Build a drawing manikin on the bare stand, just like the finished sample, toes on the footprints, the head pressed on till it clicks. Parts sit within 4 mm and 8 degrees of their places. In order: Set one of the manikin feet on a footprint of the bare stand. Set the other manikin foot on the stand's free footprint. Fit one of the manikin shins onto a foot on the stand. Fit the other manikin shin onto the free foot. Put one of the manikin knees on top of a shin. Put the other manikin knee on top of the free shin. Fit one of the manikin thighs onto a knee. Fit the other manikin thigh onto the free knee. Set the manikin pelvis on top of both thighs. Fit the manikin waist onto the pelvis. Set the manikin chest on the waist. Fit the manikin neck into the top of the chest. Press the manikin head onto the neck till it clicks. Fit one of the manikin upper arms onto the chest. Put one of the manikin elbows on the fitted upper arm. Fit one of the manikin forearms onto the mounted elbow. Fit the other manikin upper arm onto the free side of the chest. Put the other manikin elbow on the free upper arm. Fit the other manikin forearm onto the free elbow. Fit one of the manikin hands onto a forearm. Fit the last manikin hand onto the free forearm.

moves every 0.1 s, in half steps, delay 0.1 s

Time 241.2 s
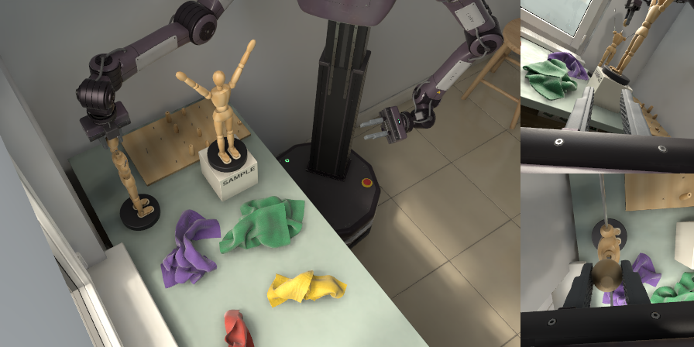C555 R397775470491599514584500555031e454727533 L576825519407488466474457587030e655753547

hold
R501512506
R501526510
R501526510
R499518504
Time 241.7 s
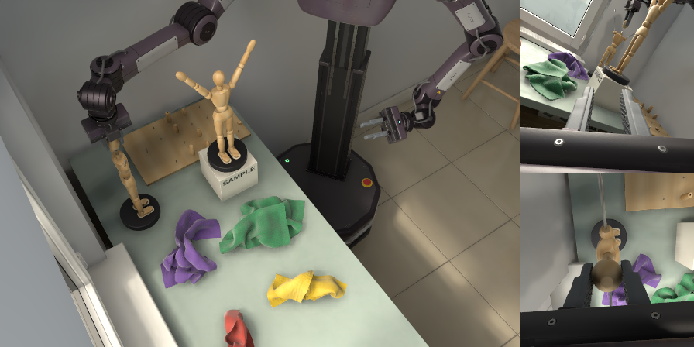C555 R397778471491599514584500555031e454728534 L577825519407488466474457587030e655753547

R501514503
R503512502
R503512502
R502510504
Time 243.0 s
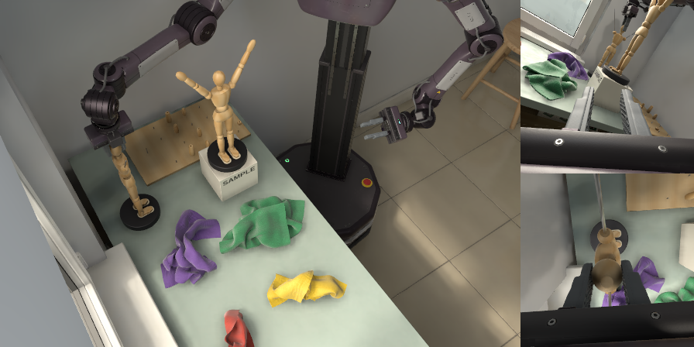C555 R397785471491599514584500555031e453728534 L577825519407488466474457587030e655753547

R501520503
R501526503500500500500
R502530504
R504534505
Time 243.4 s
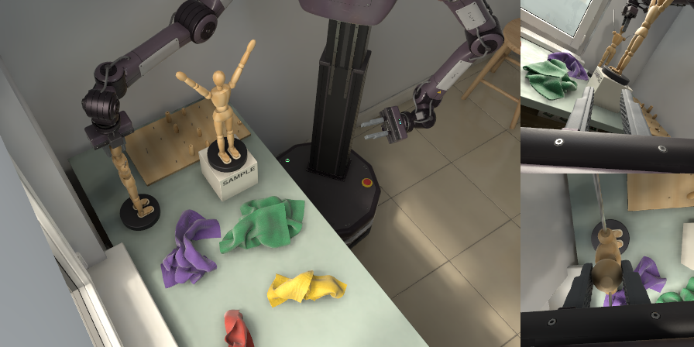C555 R397785471490599513584501555032e453728534 L577825519407488466474457587030e655753547

R502532504
hold
hold
R503512507
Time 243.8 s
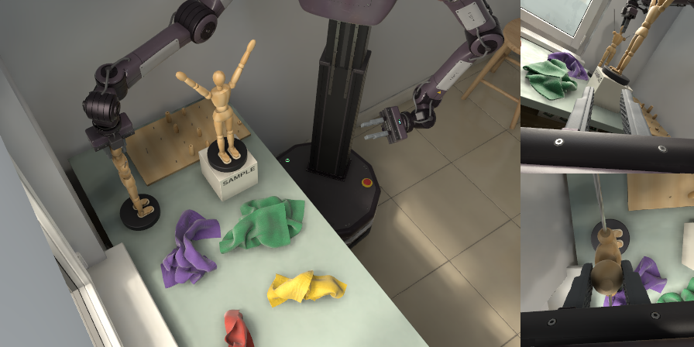C555 R397786470490599513584501555031e453728534 L577825519407488466474457587030e655753547

R503502507501500498510
R501500506501500498508
hold
hold
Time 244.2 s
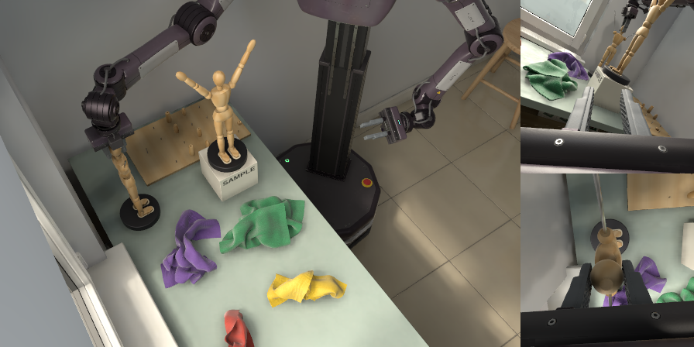C555 R396787471491599514584500555040e453729534 L576825518407488466474457587030e655753547

R504492505
R505474503
R503454502
R498428503497500501500
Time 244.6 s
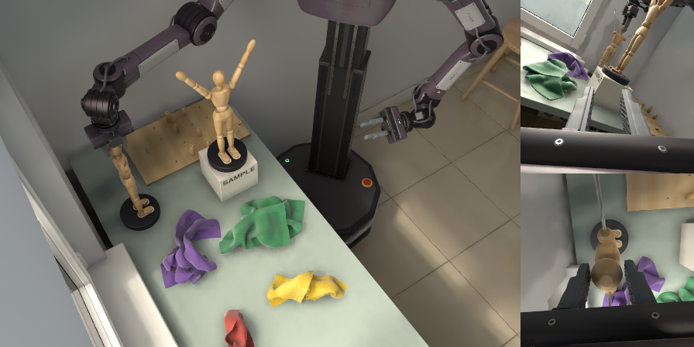C555 R397782471490599514584500555039e454729534 L577825519407488466474457587030e655753547

R489408505492502502500
R472412517481504504500
R452426533470508506492
R440442551467512510500
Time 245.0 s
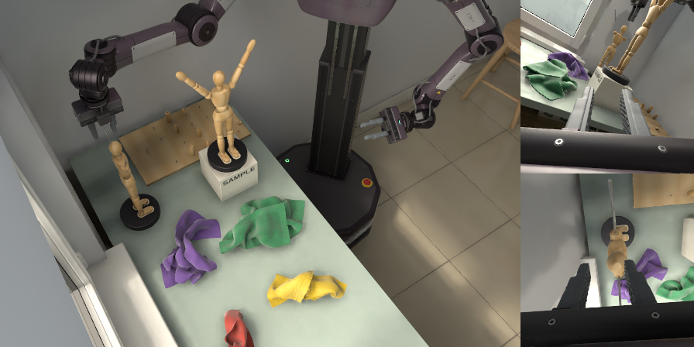C555 R390763474487599500585511551039e454731536 L577825519407488466474457587030e655753547

R434454564470512514500
R431466572475512517500
R431474579480514523500
R435492584490516527500
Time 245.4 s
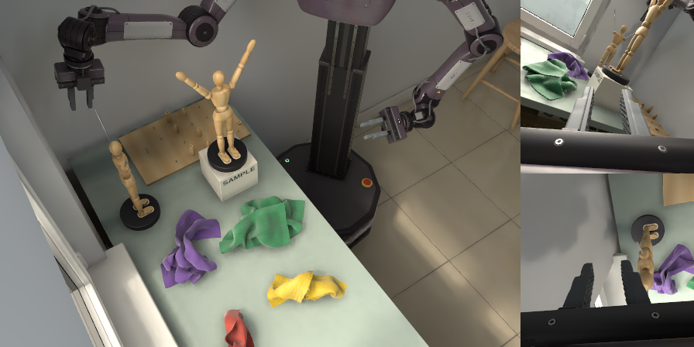C555 R376756487476596483587529540031e454737541 L576825519407488466474457587030e655753547

R442514589497514527500
R458546582506512523500
R477572571515512517500
R495588559519508508500
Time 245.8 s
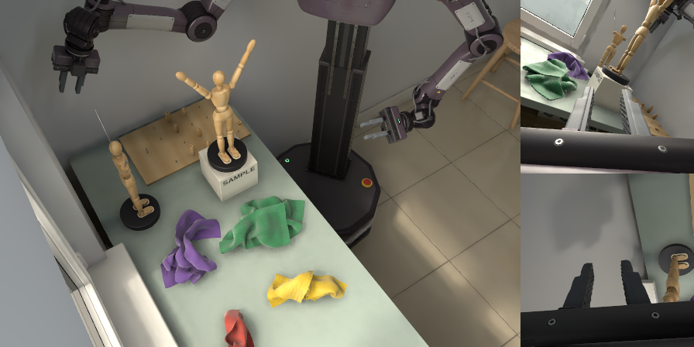C555 R365763506457590487584545531031e452746557 L576825519407488466474457587030e655753547

R508596550521506502500
R518598545523506498500
R524596544522506495500
R530596546520506494500
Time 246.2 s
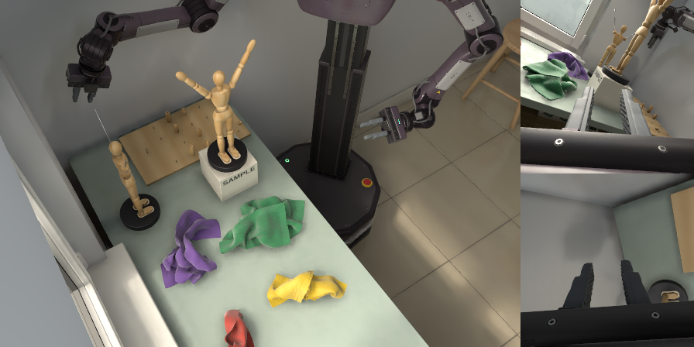C555 R367787518457590506586539534031e452751574 L576825519407488466474457587030e655753547

R533594548522506493500
R536592550523506494500
R540588552523506494500
R545586556524508492500
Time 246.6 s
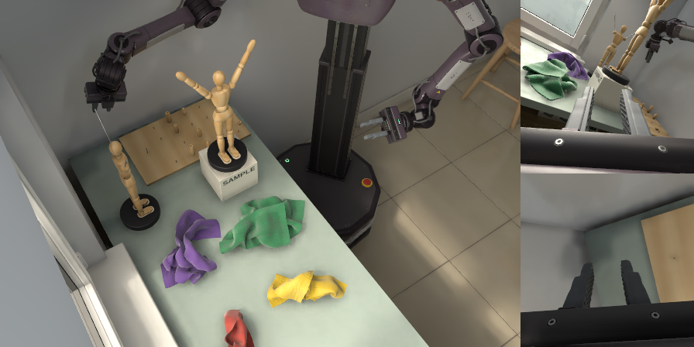C555 R373806527461590522589530536031e453752579 L576825519407488466474457587030e655753547

R548580558524508492500
R553576561523506494500
R558570564525506495500
R561564567528506494500
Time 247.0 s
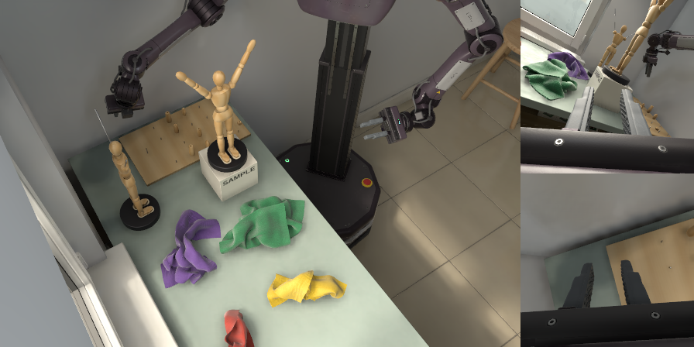C555 R384824540468586540592518535031e455754583 L576825519407488466474457587030e655753547

R563560568528506494500
R567554570527508496500
R570552572527508496500
R568550571527506499500
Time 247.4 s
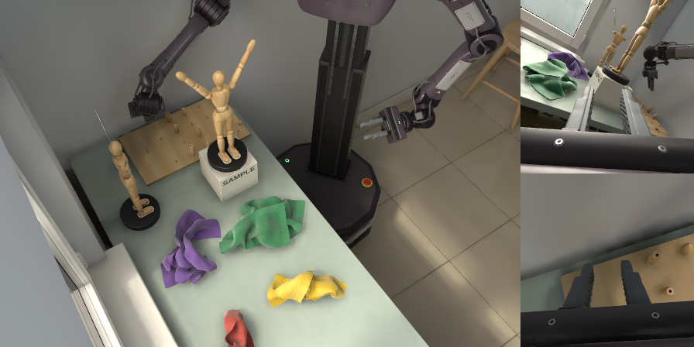C555 R398837556474576559594507533031e459757587 L576825519407488466474457587030e655753547

R564548566527506499500
R549540549520506499500
R529530529511504498500
R513516513506502499500
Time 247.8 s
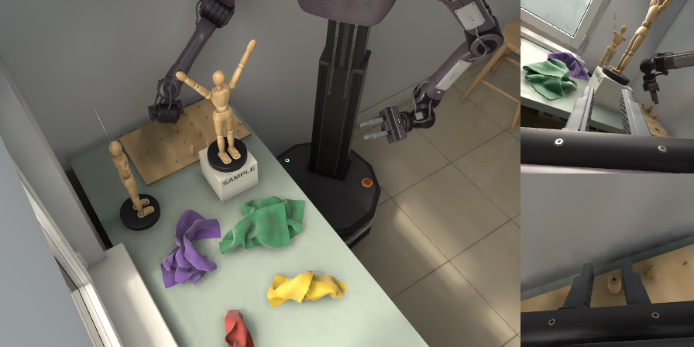C555 R410847568477565572596501530031e463759588 L576825519407488466474457587030e655753547

hold
hold
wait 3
R500500500
R500502500
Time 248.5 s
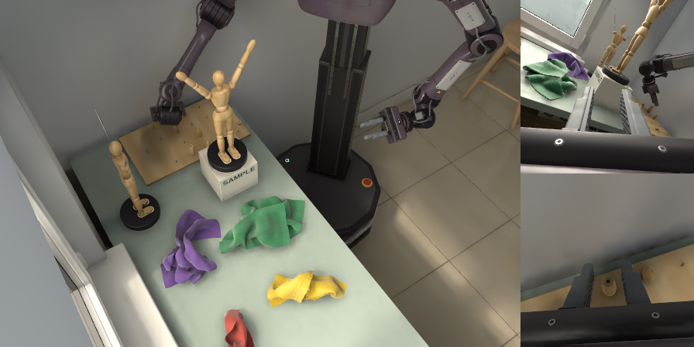C555 R411849569478564573596500529031e463759586 L576825519407488466474457587030e655753547

hold
hold
hold
R502518501
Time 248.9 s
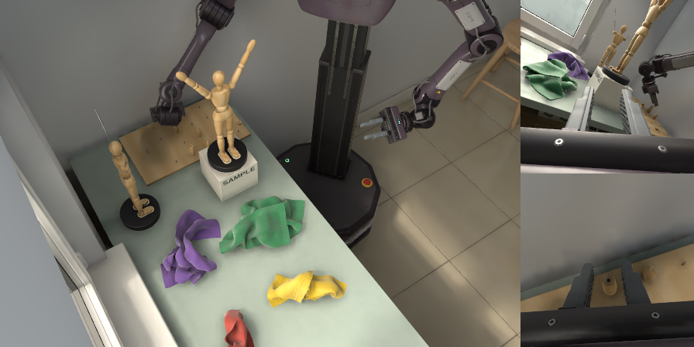C555 R411849569478564573596500529031e463759586 L576825519407488466474457587030e655753547

R502536501
R500540500
R500538500
R502532501
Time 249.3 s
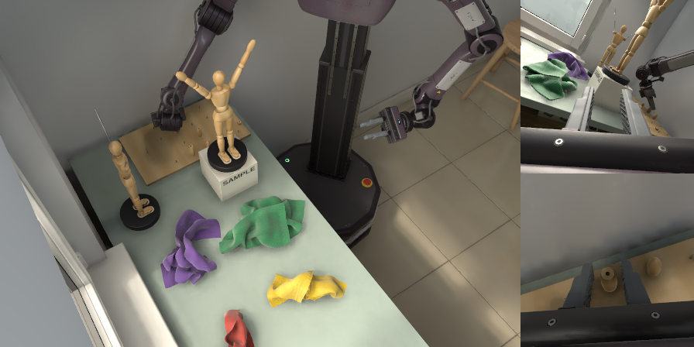C555 R410858569478564574596500529031e462759577 L576825519407488466474457587030e655753547

R502524501
R502514501
hold
hold
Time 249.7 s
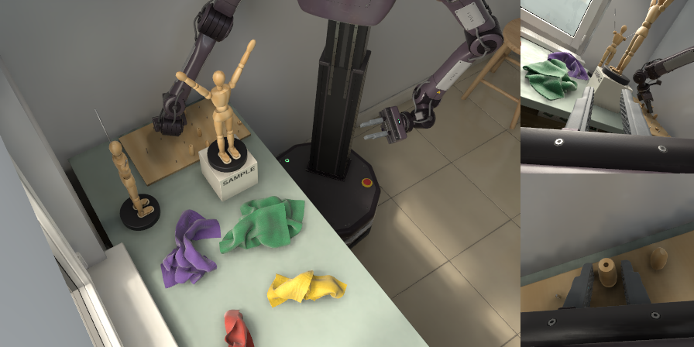C555 R410862569478564574596500529031e462758571 L576825519407488466474457587030e655753547

R502498501499498502480
hold
R501498503500500500500
hold
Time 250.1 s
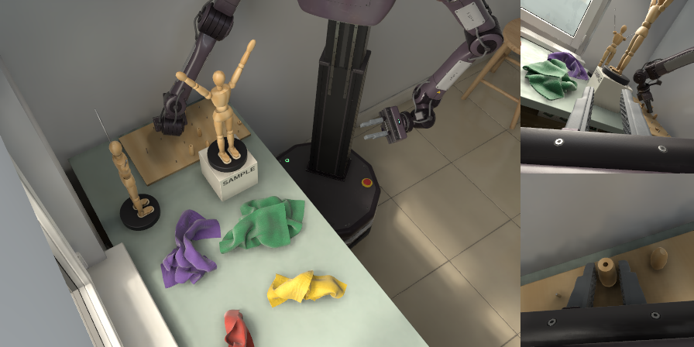C555 R410862569477564573595500530019e462758572 L576825519407488466474457587030e655753547

hold
hold
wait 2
R502480501
R503460499
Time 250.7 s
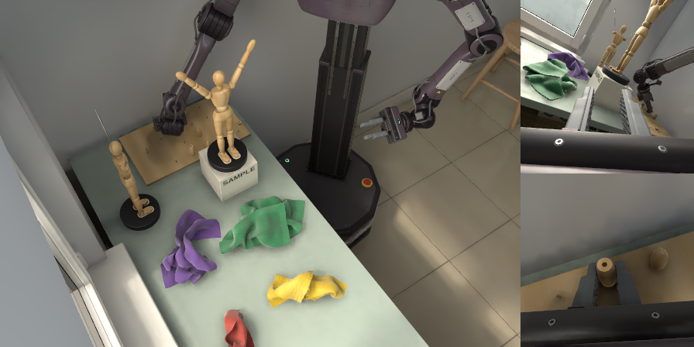C555 R411861569477564573596500530019e462759575 L576825519407488466474457587030e655753547

R506438499499500497500
R506424494497500493500
R504436476490496486500
R505454456485492478500
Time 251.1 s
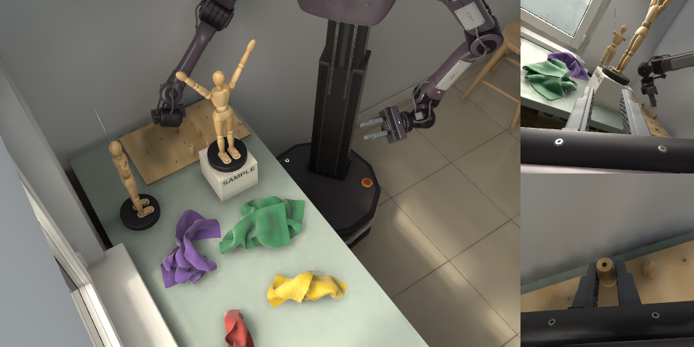C555 R411847567479567571595498531019e464760588 L576825519407488466474457587030e655753547

R503460437482488476500
R497458431481486478500
R497448428479482481500
R496438430479480484500
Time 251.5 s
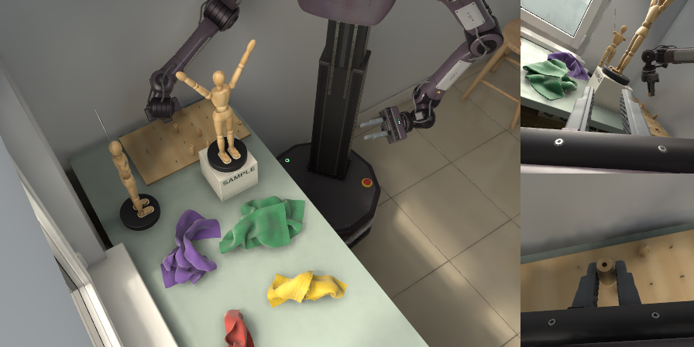C555 R411840555484578561591487540019e467761586 L576825519407488466474457587030e655753547

R492428435479476488500
R490422436478474493500
R484418444479474498500
R476414449482476502500
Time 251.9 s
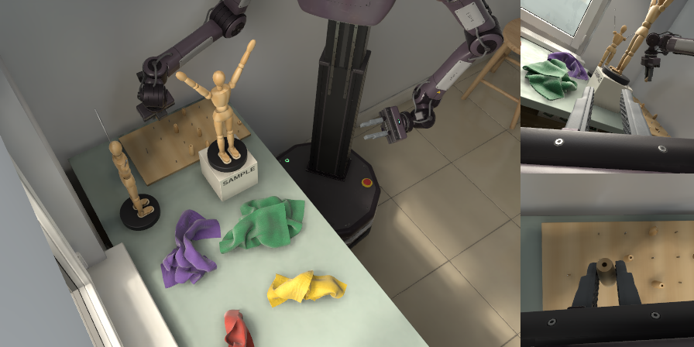C555 R409822538482589541579489560019e473764580 L576825519407488466474457587030e655753547

R467414452482476502500
R459414456482476505500
R455416459483478508500
R451416461485480509500
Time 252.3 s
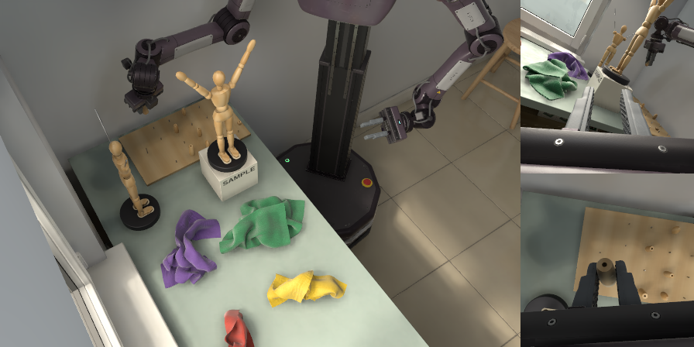C555 R401803527473593524567500574019e473764573 L576825519407488466474457587030e655753547

R446418462486480510500
R443420463488482511500
R443422460489484510500
R443422460491486511500
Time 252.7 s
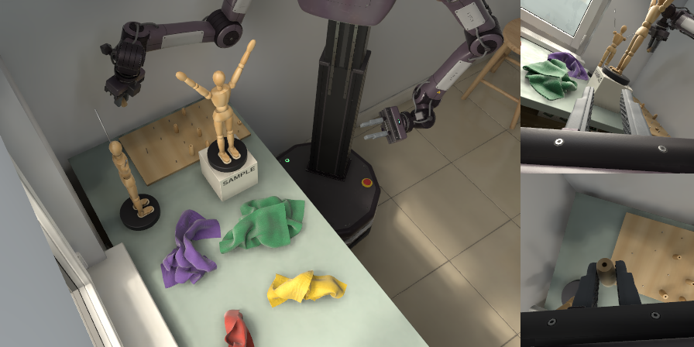C555 R390787519464593512556511582019e468760567 L576825519407488466474457587030e655753547

R449422457492488509500
R457420453490492508500
R472420448488498507500
R486426448489502505500
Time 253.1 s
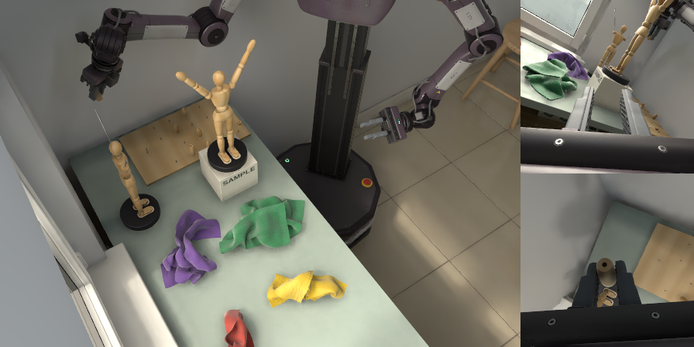C555 R377768508457591501548522585019e456750557 L576825519407488466474457587030e655753547

R501454455493506503500
R508482467496506502500
R507496483
hold
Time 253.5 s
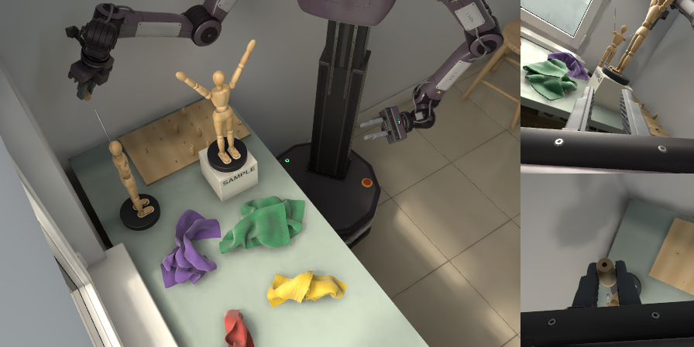C555 R377760498456590498550526583019e454746554 L576825519407488466474457587030e655753547

hold
hold
hold
hold
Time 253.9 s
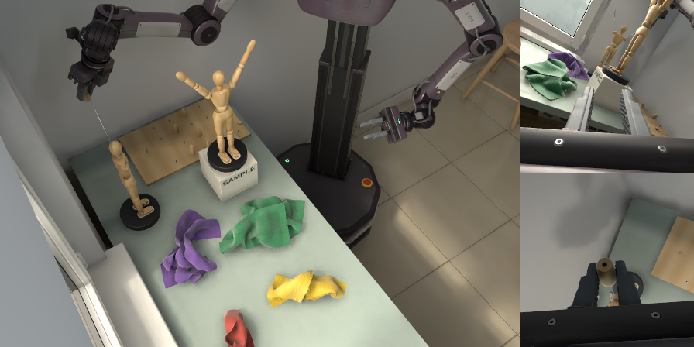C555 R377760498456590498550526582019e454746554 L576825519407488466474457587030e655753547

R503496502
hold
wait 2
R513502494497502501500
R522508488496502502500
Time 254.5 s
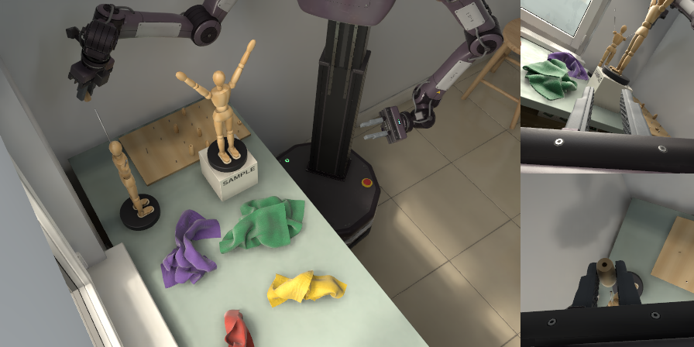C555 R377760498456590498550527582019e454746554 L576825519407488466474457587030e655753547

R522512488498502503500
R515514491499502502500
R510512492
R505508496
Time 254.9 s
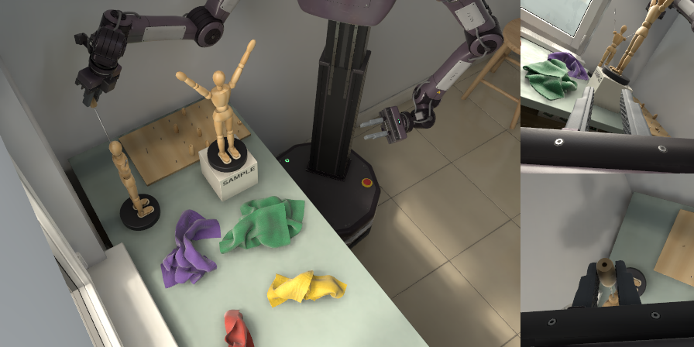C555 R381763495454589497551529581019e456748555 L577825519407488466474457587030e655753547

R505508496
R507508497
R507508497
R504508498
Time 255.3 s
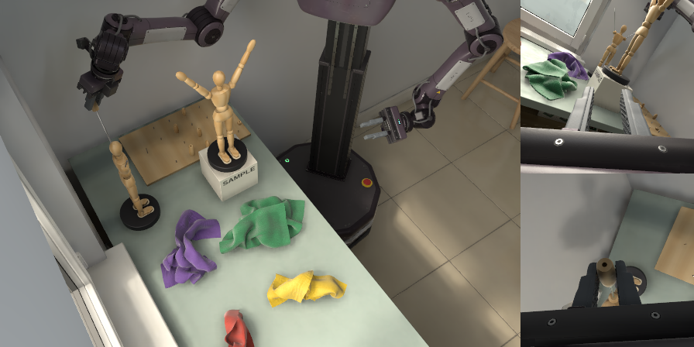C555 R381765494454589497551529581019e456749556 L576825519407488466474457587030e655753547

R503504499
hold
hold
R509510494
R513526487
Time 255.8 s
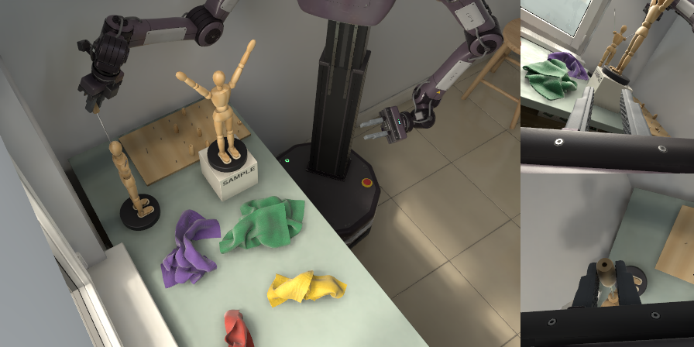C555 R382767493454589497551529581019e456749556 L576825519407488466474457587030e655753547

R517544478499500502500
R520556470
R521562471
R521556471
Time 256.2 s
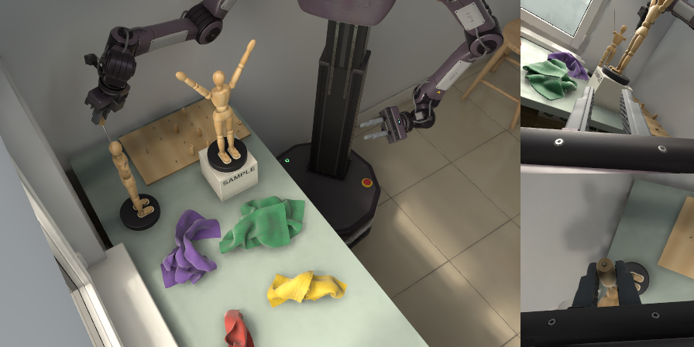C555 R385778488454589497551529581019e454749560 L576825519407488466474457587030e655753547

R518546476
R514532483
R511520490
R508512496
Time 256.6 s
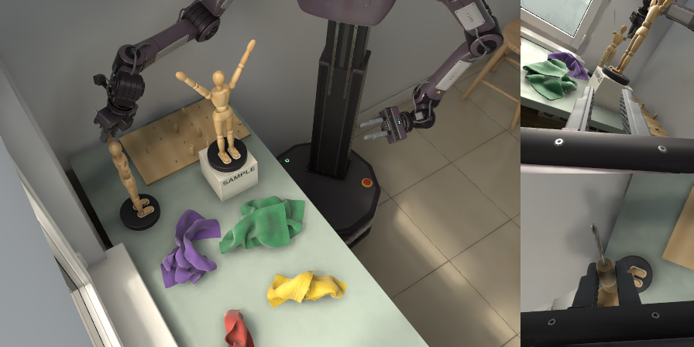C555 R388787482454589497551529581019e453749561 L576825519407488466474457587030e655753547

hold
hold
R502498501
hold
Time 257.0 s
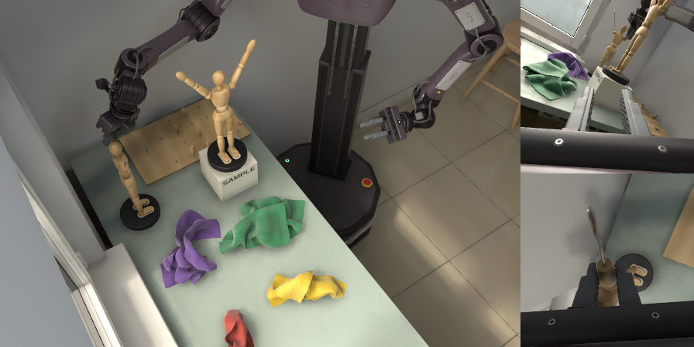C555 R389789482454589497551529581019e453748561 L576825519407488466474457587030e655753547

R502498501500500500510
R502498501500500500509
hold
hold
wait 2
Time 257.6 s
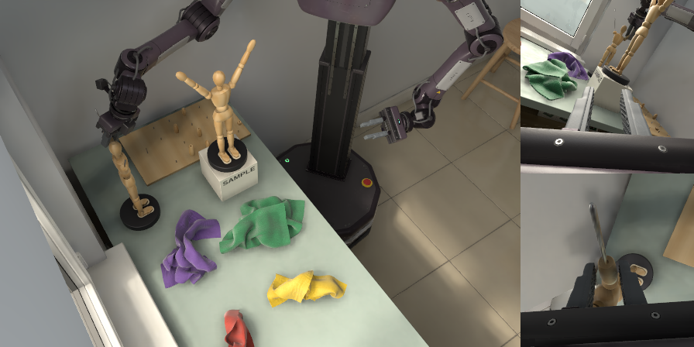C555 R389789482454589497551529581028e453748561 L576825519407488466474457587030e655753547

R501494506
R497478512
R490460522
R482438534
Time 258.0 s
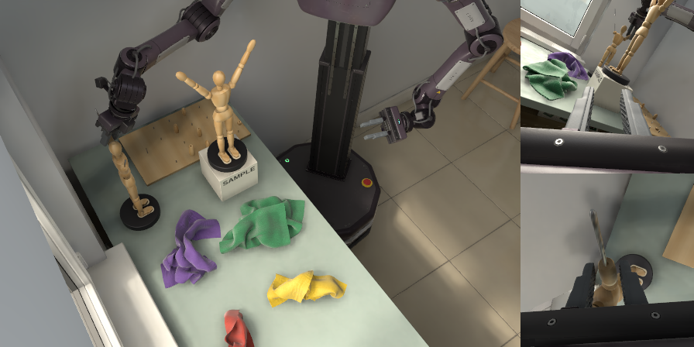C555 R388786483454589497551529581028e453749561 L576825519407488466474457587030e655753547

R477420542
R474410547
R474410547
R475418546500502500500
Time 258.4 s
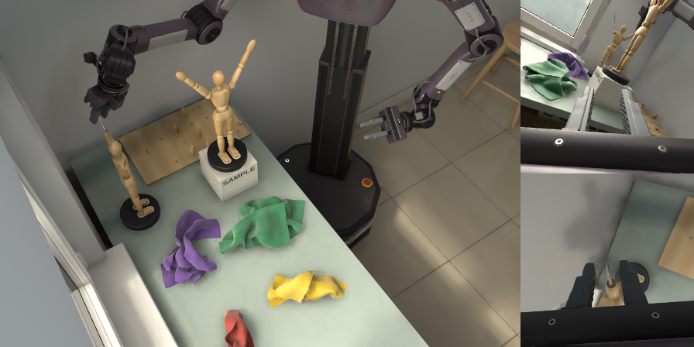C555 R383771491454589496551530581028e455749558 L576825519407488466474457587030e655753547

R479436546496504499500
R493482551487510501500
R507526555481516500500
R521560555478520497500
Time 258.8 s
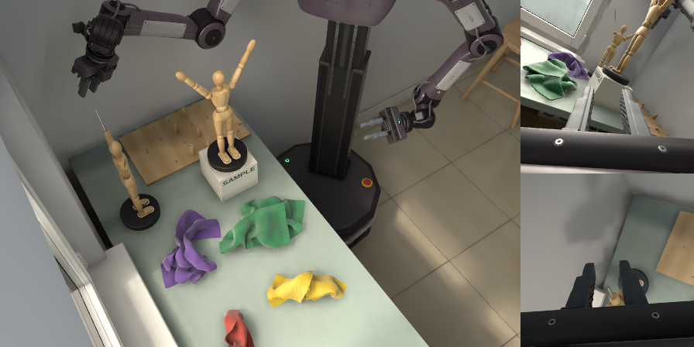C555 R379759502454588494554534577028e458750555 L576825519407488466474457587030e655753547

R529578550475522498500
R536588543479524496500
R542588537483524493500
R549588535487524491500
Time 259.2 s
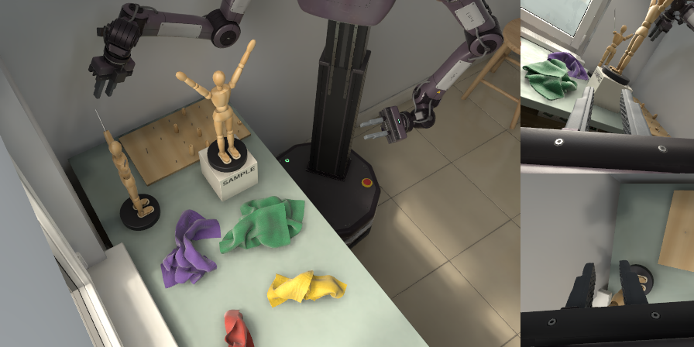C555 R384775512454588486566544560028e469761569 L576825519407488466474457587030e655753547

R555586536489522491500
R560580537492522490500
R565578540496522488500
R566576541499520487500
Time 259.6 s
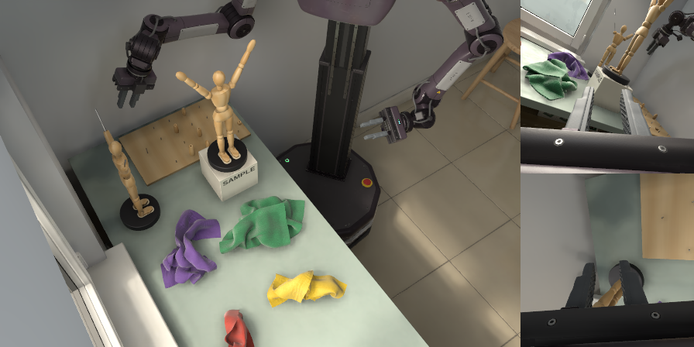C555 R398797521459590487580543542028e481767589 L576825519407488466474457587030e655753547

R568574542500520488500
R570570546503520488500
R572568547505520489500
R574566544505520489500
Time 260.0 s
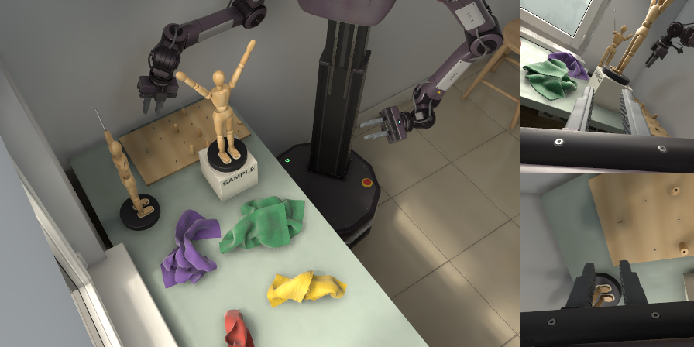C555 R411811530465593493589536530028e488767598 L577825519407488466474457587030e655753547

R575564547506520487500
R579562547507520486500
R579560547507518486500
R581558548509518487500
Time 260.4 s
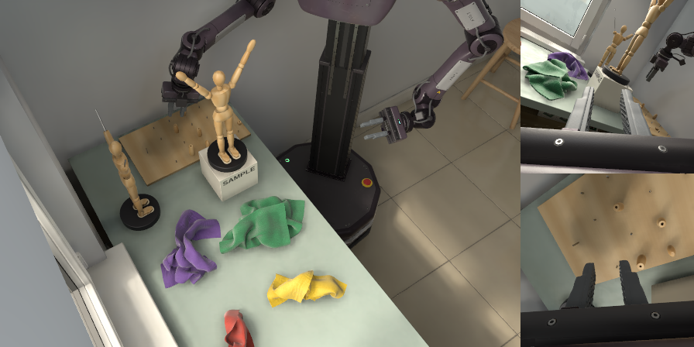C555 R430828541475597503596524515028e497764610 L577825519407488466474457587030e655753547

R584556548512520486500
R586552547514518485500
R588548548514516485500
R588544548516516487500
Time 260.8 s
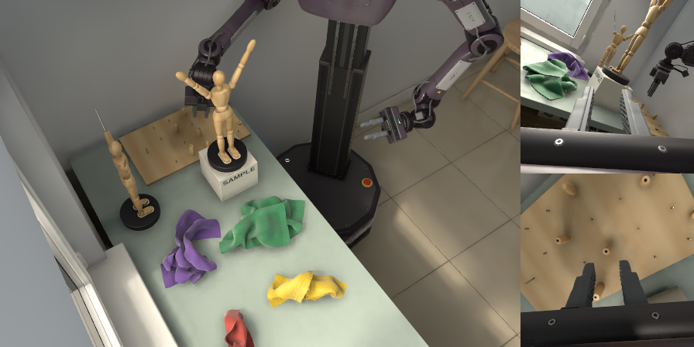C555 R446839550485598514599515505028e501762614 L577825519407488466474457587030e655753547

R591542548519514486500
R590540545522510488500
R586538540522508488500
R561536528517504489500
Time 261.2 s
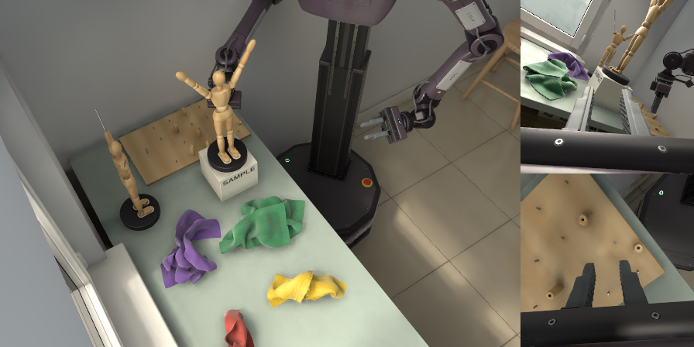C555 R469849561498595531600504495028e505760618 L577825519407488466474457587030e655753547

R536532514511500495500
R514518507506500499500
R503506502501500498500
hold
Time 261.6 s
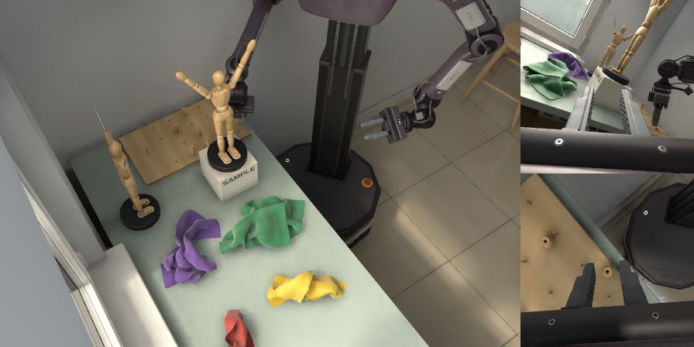C555 R476855565501593538600501494028e504761617 L577825519407488466474457587030e655753546

hold
hold
hold
R497500501
R496500499
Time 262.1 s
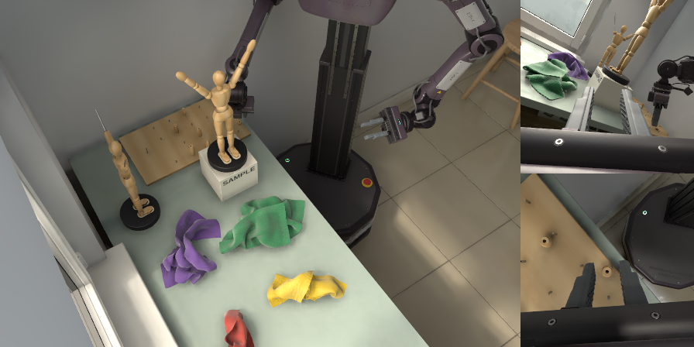C555 R476855564502593537600501494028e505761616 L577825519407488466474457587030e655753547

hold
hold
hold
R500512500
R500526500
